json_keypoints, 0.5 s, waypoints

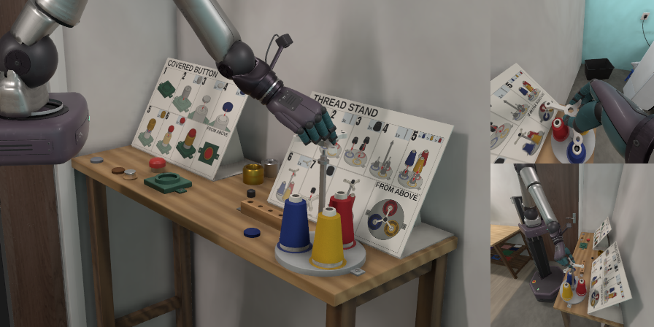R 636 -24 262, 50 34 -80, 57 -82 0, 12, tips 16 28 125, 15 66 126, 7 44 68, -10 41 60, -21 40 55. Base. Camera 359 -1384 674, 8 94 -32, 100 -9 0
{"arm": {"points": [575.8, -64.7, 357.6, 626.5, -10.6, 261.9, 644.6, -36.8, 262.0], "thumb": [16.1, 27.8, 124.6], "index": [15.1, 65.6, 125.9], "middle": [6.8, 43.6, 67.8], "ring": [-10.3, 40.9, 60.3], "little": [-21.4, 40.4, 54.5]}, "base": [0.0, 0.0, 0.000]}

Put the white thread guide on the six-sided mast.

{"arm": {"points": [576.3, -61.8, 344.4, 630.1, -16.0, 246.9, 641.2, -32.7, 247.2], "thumb": [16.9, 34.5, 123.7], "index": [15.2, 59.0, 124.1], "middle": [6.7, 43.6, 68.2], "ring": [-10.5, 41.1, 60.3], "little": [-20.9, 40.4, 54.4]}, "base": [-0.1, 0.1, 0.000]}
